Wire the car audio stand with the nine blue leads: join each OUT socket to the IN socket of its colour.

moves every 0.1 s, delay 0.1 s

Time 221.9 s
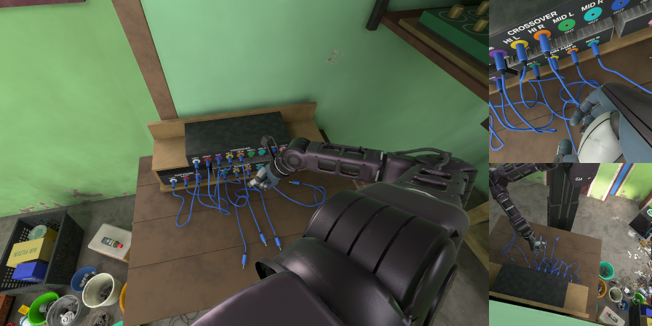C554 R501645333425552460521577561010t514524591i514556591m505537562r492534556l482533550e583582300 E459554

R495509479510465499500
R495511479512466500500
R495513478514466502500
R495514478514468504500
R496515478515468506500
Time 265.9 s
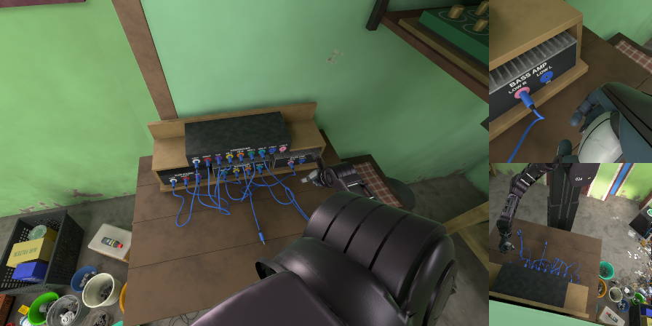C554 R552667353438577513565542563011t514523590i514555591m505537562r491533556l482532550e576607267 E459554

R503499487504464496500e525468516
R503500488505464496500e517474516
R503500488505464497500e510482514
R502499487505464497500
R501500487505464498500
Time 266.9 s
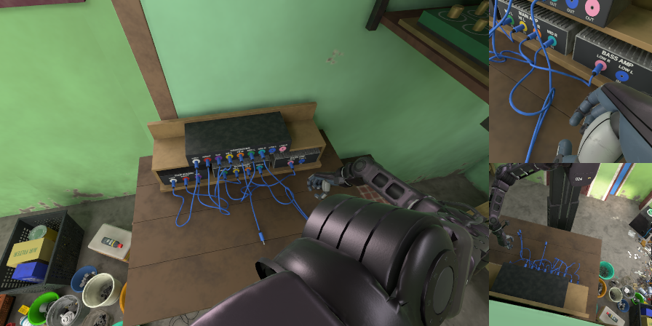C554 R557668337470586459453523585011t514523590i514555591m505537562r491533556l482532550e586594278 E459554

R502502485505463502500
R502502485505463503500
R502502485504464503500e497493521
R501502485504463504500e499487526
R502502486504464504500e498485528
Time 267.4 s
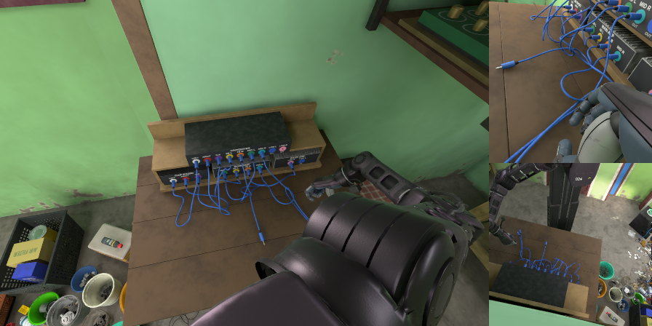C554 R560669329494589455410514540011t514523590i514555591m505537562r491533556l482532550e584592288 E459554

R503503485503464505500e495487526
R503505484502464505500e492491525
R502507485501466505500e489495523
R502508486500468505500e487498521
R502511488500472505500e486503516
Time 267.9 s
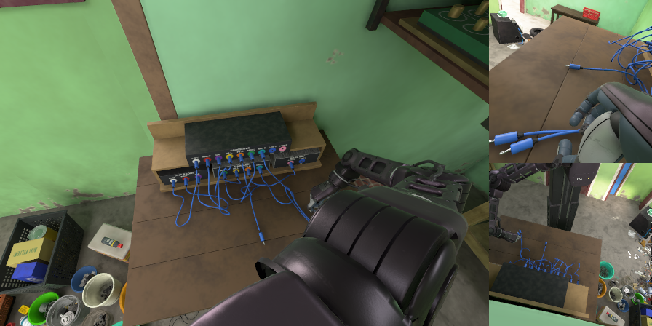C554 R562672323511591460401505486011t514523590i514555591m505537562r491533556l482532550e582587297 E459554

R502514490500479504500e485509511
R500513493500487502500e487510506
Re493507503
hold
R499500499500500500500
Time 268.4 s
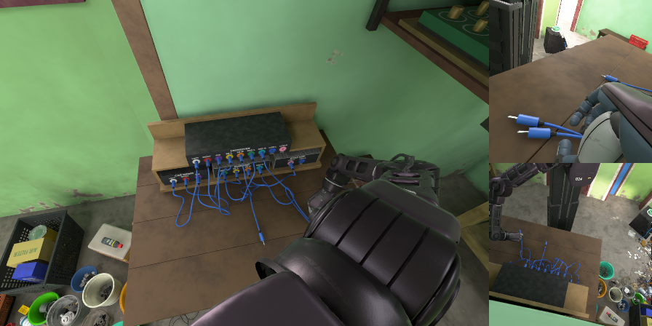C554 R563677319518592465411500455011t514523590i514555591m505537562r491533556l482532550e576590302 E459554

hold
hold
R501499491500495500500e503495501
R504500482500491499500e507490501
R507501476499488499500e508489500
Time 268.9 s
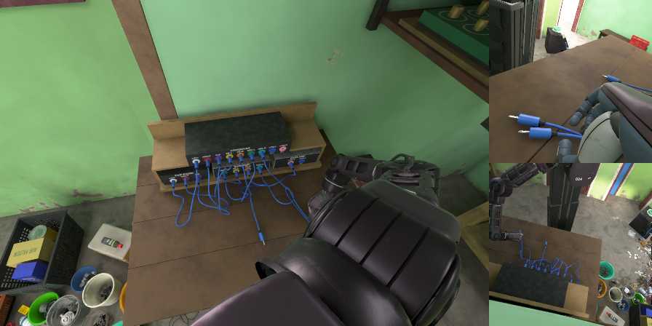C554 R563677317519592466413500451011t514523590i514555591m505537562r491533556l482532550e578588302 E459554

R507502475499487500500
R507502476499487500500
R506504478500488499500
R504508482500491499500
R502512487500493500500
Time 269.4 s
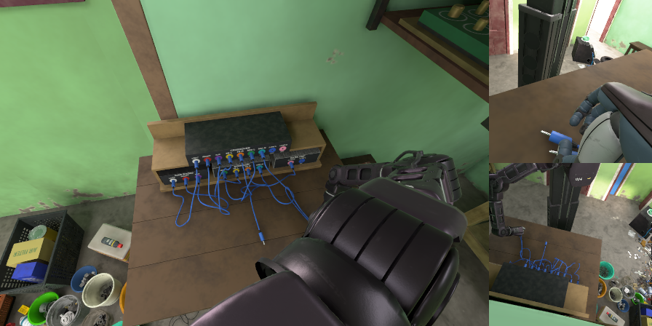C554 R567679306527591469424500435011t514523590i514555591m505537562r491533556l482532550e580585302 E459554

R501514493
R499513498
R495509503
R492504507
R492501507
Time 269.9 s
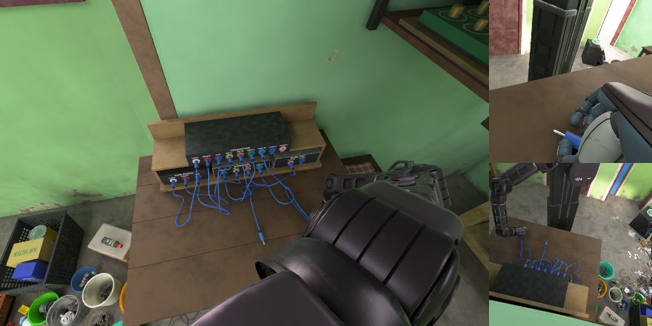C554 R567685304528591471429500430011t515523590i514555591m505537562r491533556l482532550e577591300 E459554

R493501505t499500501
R495502503
R497501502
hold
hold
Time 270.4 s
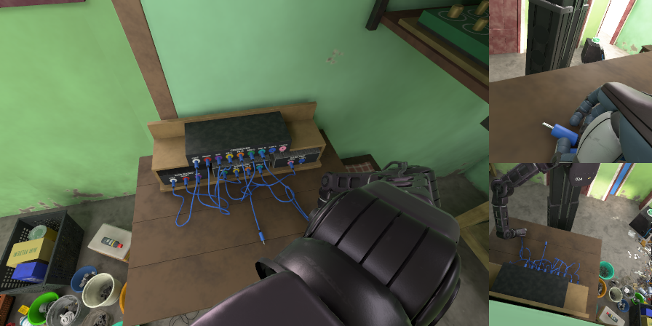C554 R565685306529591471428500430010t517523590i514555591m505537562r491533556l482532550e576592301 E459554

Rt497504500i500495500
Rt498504500
Ri501495500
R498501500t497498500i500495500
Ri500495500
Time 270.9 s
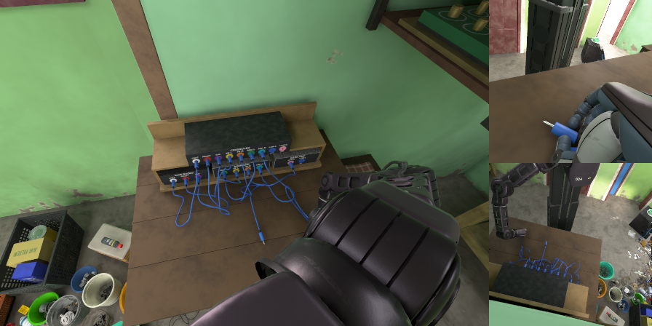C554 R565685306529591471428500430005t517526590i515551591m505537562r491533556l482532550e576592301 E459554

Ri500495500
Ri501495500
Rt498504499i501497498m500500499r500500499
Rt499510497i502493495m500500497r500500497l500501498
Rt499514494i502490492l501500498
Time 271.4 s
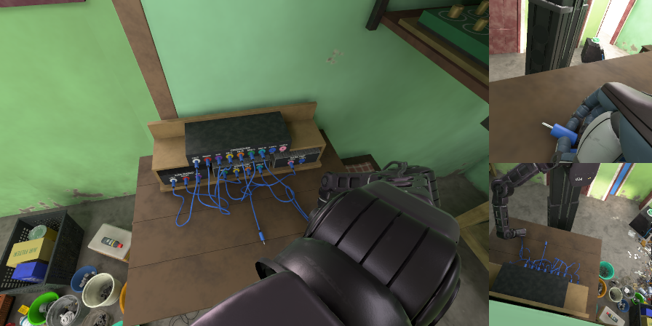C554 R565685306528591471428500430004t517525590i516546592m505537562r491533556l482532550e576592301 E459554

Rm500500497l501500498
Rt499514493i501487492m500500497r500500498l501500498
Rt500514494r500500498
Rm500500497r500500498l500500498
Rr500500498l500500498
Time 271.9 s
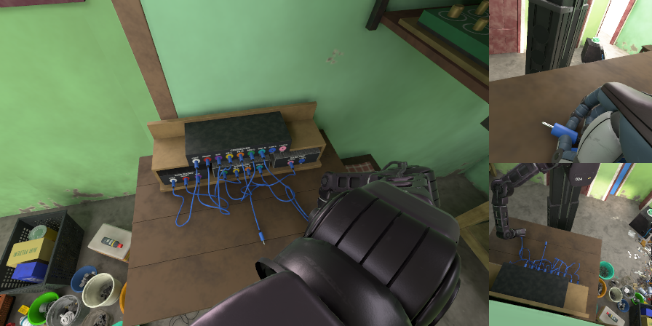C554 R565685306528591471428500430002t517527590i517546592m505537557r492533552l483533546e576592301 E459554

hold
Rt500514493m500500498r500500498l500501498
hold
R499496500500501499500
R498488502500503499500m500501498r500501499l500501499
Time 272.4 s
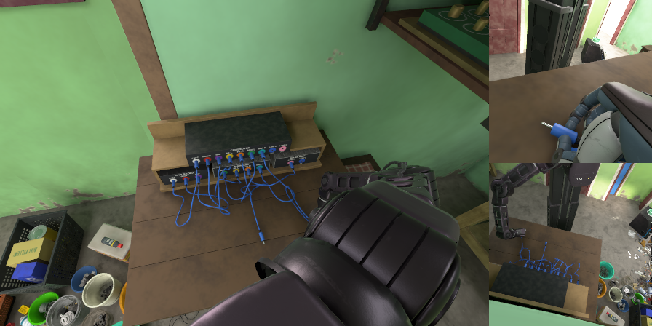C554 R565685306528591471428500430002t517527590i517546592m505537554r492533549l482534544e576592301 E459554

R498479506500508499500t500512494i501489493r500501499
R498472511501516499500t500508497i500493496r500501499
R498468515502523498500t500506497i500494497r500501499
R497468519502528497500t500507497
R496470521502531496500t501509496i502492496r500501499
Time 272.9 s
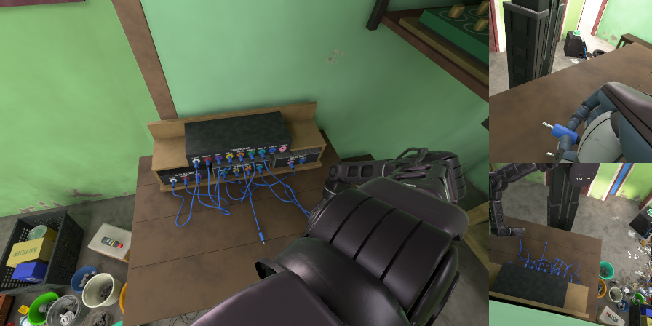C554 R565673311523591466413504450003t516527590i516546592m505538552r492535548l482535543e583578303 E459554

R496472522502533496500t500507496i501494496
R497474522501533496500t501508496i501492495r500501499
R497475522500533496500t501510495i501491494e498462515
R497480519500528496500t501511495i502490494e496469515
R495486513499521498500t501510495i502491495e504486498
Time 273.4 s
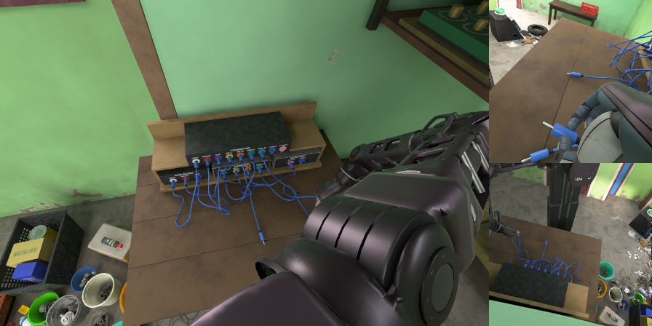C554 R563661321510591459401511500003t516527590i516546592m505538552r492536547l482535543e585563307 E459554

R496490508499515499500t501511495i502490494e519510471
R500491506500513498500t501507497i501494497e522516464
R502491507501514497500t501506497e516513472
R499490510500516497500e511509477
R497487515499523497500e511510474
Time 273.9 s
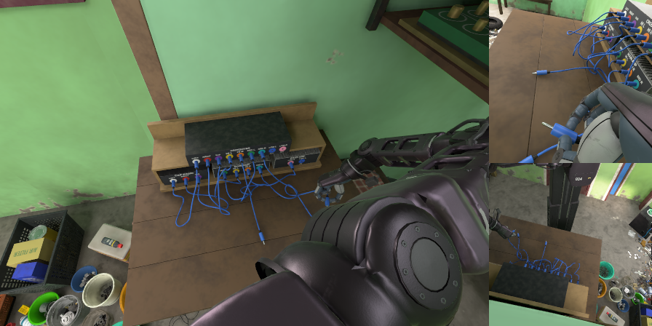C554 R562655327500590457406516532003t516527590i516546592m505538552r492536547l482535543e592564296 E459554

R496486518498530496500e510511473
R497487518498533496500e509509473
R497489517498534496500e507508477
R498491516497534497500e505507482
R498494516496534498500t501508497i501493496e503504486
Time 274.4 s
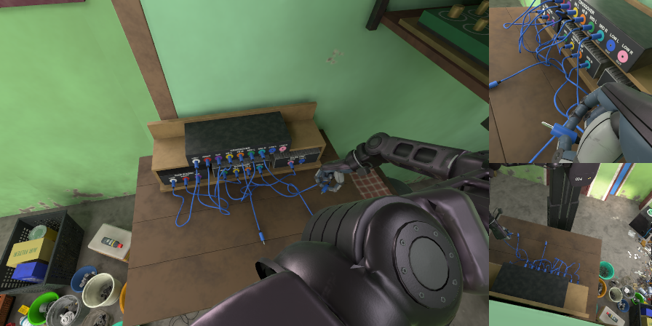C554 R561649336484589458436523574003t517527590i516546592m505538552r492536547l482535543e596568284 E459554

R497496516496535498500e502504489
R497499514496534498500e501506491
R498502512496534498500t501509495i500491494e500510490
R498504511496534499500t501511494i500490493e497519490
R498507510495534500500t501512493i500488492e494528485
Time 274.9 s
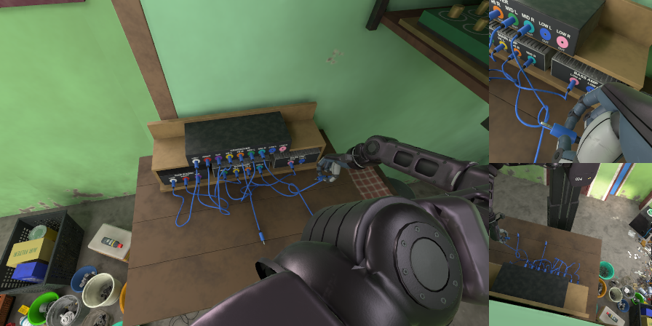C554 R560648343466588466483530594003t517527591i518546592m505538552r492536547l482535543e597571280 E459554

R499509509495534500500t502513493e489538483
R499513508496535500500t502514493i502487492e485541483
R498515507496535501500e484536488
R498517506496534502500
R499518506496533502500
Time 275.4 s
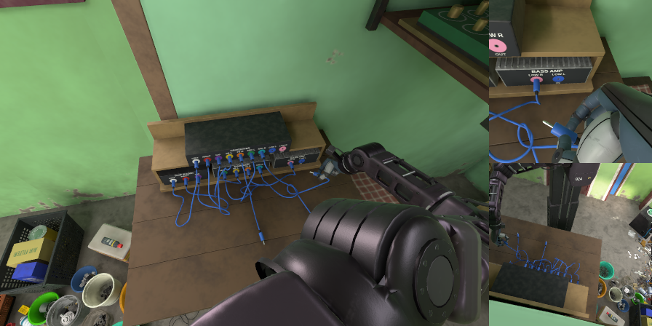C554 R559654349448585488543538582002t517527591i516546592m505538552r492536547l482535543e590591272 E459554

R499519506496534502500t501511494i502491494
R498519507497534503500
R498520507498534503500t501513493i502489493
R498521507498534503500t502514492i503488492
R497522509498534504500t501513493
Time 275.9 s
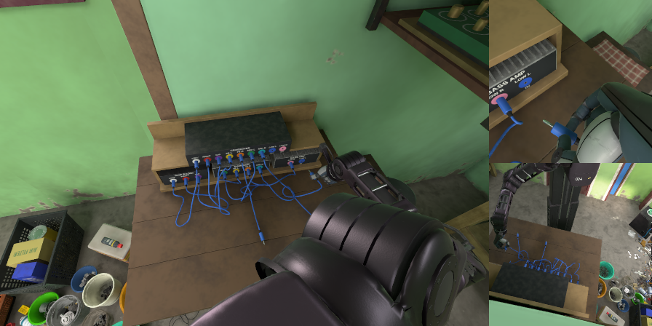C554 R559664353445582516579545542002t517527590i516546592m505538552r492536547l482535543e577606270 E459554

R495523514498529504500
R494523523499520502500
R493520529500511500500t502514492
R494512529
R496505522
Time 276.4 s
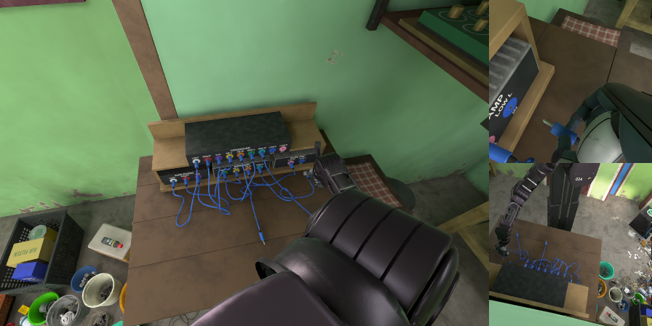C554 R557675364450580534586550510002t517527590i516546592m505538552r492536547l482535543e564614281 E459554

R498500511t501513493i503489493
Rt500509496i501493496
R499499499t500506497i501495497
hold
hold
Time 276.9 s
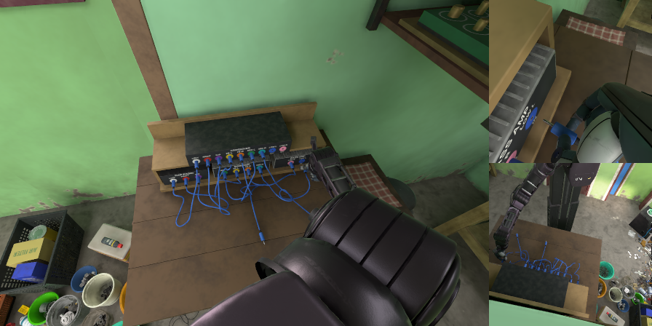C554 R557676368451580534586549510003t517527590i515546592m505538552r492536547l482535543e562613284 E459554

hold
Rt500505498
Ri501496498
Rt500504498m500500501r500500501
Rt499504498l500500501
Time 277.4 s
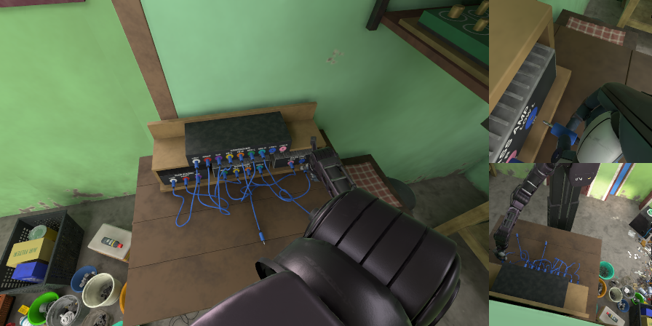C554 R557676368451580534586549510003t517527590i516546592m505538552r492536547l482535543e562613284 E459554

Rm500500502
Ri500497498r500500501
Rm500499502l501500501
Rt500503498r500500501
Rt500503499
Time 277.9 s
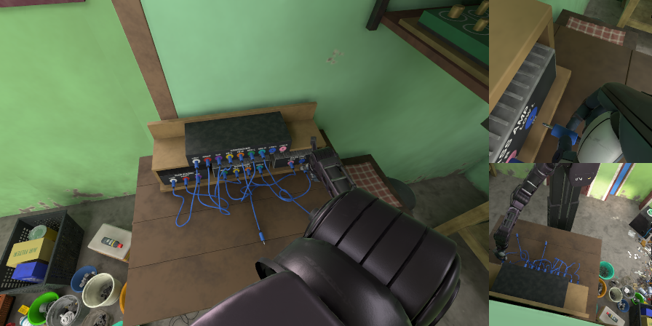C554 R557676368451580534586549510003t516527590i515546592m505537555r492536549l482535544e562613284 E459554

hold
Rt500505498i501495498
Rm500501499r499500499
Rt501506497i501494497m500501498l500500499
Rr500500498
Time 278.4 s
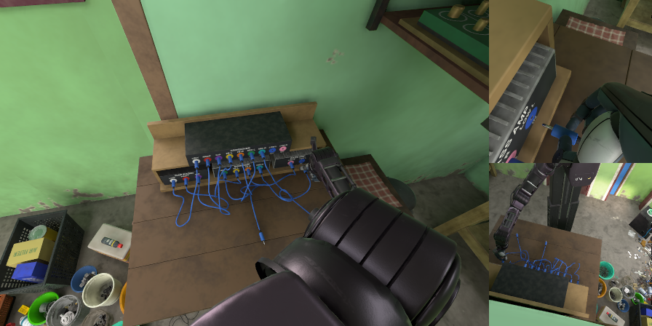C554 R557676368451580534586549510003t516526590i516546592m505538554r491536548l482535544e562613284 E459554

Rt501507497
hold
hold
R499501501504500501500
R499503503509500501500
R499504503511500501500e500503491
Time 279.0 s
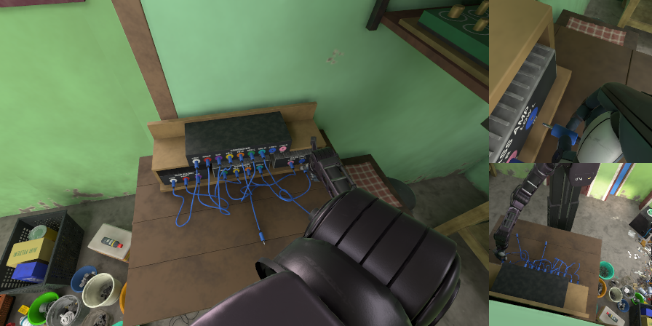C554 R557676369450579535586550511003t517527590i516546592m505538553r492536547l482535543e562614284 E459554

R499502503511500501500
R499501501507500501500
hold
R499500500
hold
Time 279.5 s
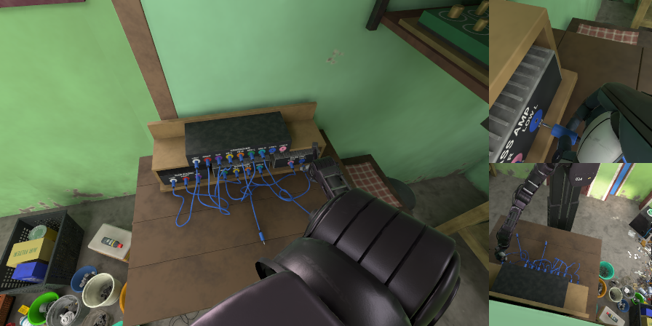C554 R557677370449573546585549518003t517527590i516546592m505538553r492536547l482535543e562615280 E459554

hold
R499499501
R498499503501500500500
R498499504
R498499504
R499498503
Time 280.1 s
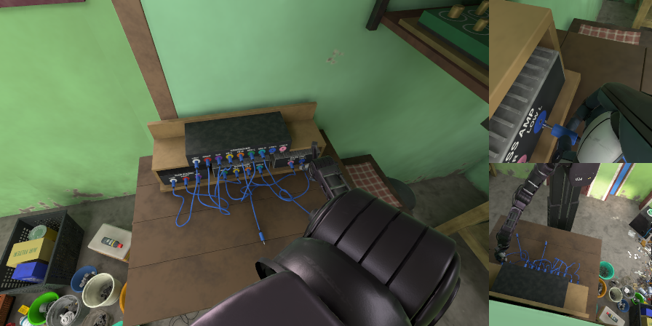C554 R556677372449572547585549518003t517527590i516546592m505538553r492536547l482535543e561615281 E459554

R499497501
R499496501t501508497i501493497
R499497501t501509496i501492496
R499499502t501507497i501494497m500500499l500501499
R498500502
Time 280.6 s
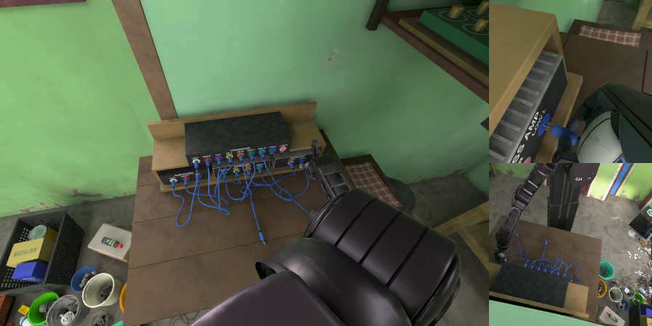C554 R556676372449572546585549518003t516527590i515546592m505538553r492536547l482535543e561615282 E459554

R498500502
Rt501508497i501493497
Rt501509496i501492496
Rt502510495i502491495
Rt502511495i502490494
